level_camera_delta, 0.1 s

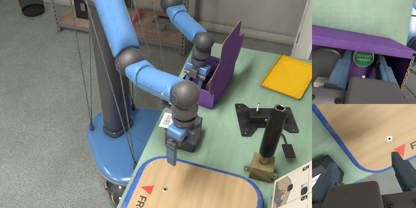R 77 858 722, 0 100 0, -63 0 -78, 94. L 154 1013 1187, -14 98 -12, -87 -6 49, 45. Base. Camera 1049, 0 68 73, 100 0 0

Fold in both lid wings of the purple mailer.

R500500500 L501458499498500500500 B500500500
